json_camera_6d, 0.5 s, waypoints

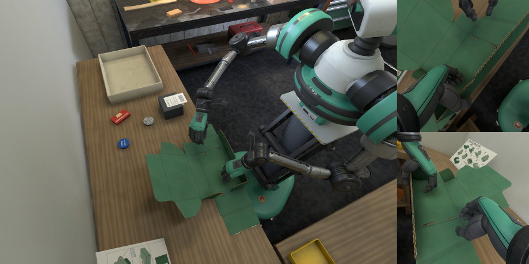R 22 38 948, 10 76 64, -38 62 -68, 24, tips 15 26 124, 21 65 126, 4 65 125, -12 67 122, -27 69 110. L 169 187 898, 20 54 82, 98 -15 -14, 49, tips 15 -15 125, 21 -78 125, 4 -80 125, -13 -80 121, -27 -82 109. Base. Camera 867, 3 -56 -83
{"right": {"position": [0.022, 0.038, 0.948], "rotation": [0.919, 0.182, -0.351, -0.384, 0.624, -0.681], "gripper": 0.024, "thumb": [0.015, 0.026, 0.124], "index": [0.021, 0.065, 0.126], "middle": [0.004, 0.065, 0.125], "ring": [-0.012, 0.067, 0.122], "little": [-0.027, 0.069, 0.110]}, "left": {"position": [0.169, 0.187, 0.898], "rotation": [-0.041, -0.828, 0.560, 0.979, -0.146, -0.145], "gripper": 0.049, "thumb": [0.015, -0.015, 0.125], "index": [0.021, -0.078, 0.125], "middle": [0.004, -0.080, 0.125], "ring": [-0.013, -0.080, 0.121], "little": [-0.027, -0.082, 0.109]}, "base": [0.000, 0.000, 0.000]}

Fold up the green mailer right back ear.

{"right": {"position": [-0.015, 0.012, 0.960], "rotation": [0.725, 0.251, -0.642, -0.679, 0.420, -0.602], "gripper": 0.000, "thumb": [0.016, 0.042, 0.120], "index": [0.020, 0.054, 0.123], "middle": [0.004, 0.058, 0.124], "ring": [-0.012, 0.063, 0.122], "little": [-0.027, 0.065, 0.110]}, "left": {"position": [0.173, 0.198, 0.912], "rotation": [-0.038, -0.825, 0.564, 0.967, -0.173, -0.188], "gripper": 0.060, "thumb": [0.014, -0.016, 0.124], "index": [0.022, -0.097, 0.125], "middle": [0.004, -0.084, 0.126], "ring": [-0.012, -0.079, 0.121], "little": [-0.028, -0.081, 0.109]}, "base": [0.000, 0.000, 0.000]}
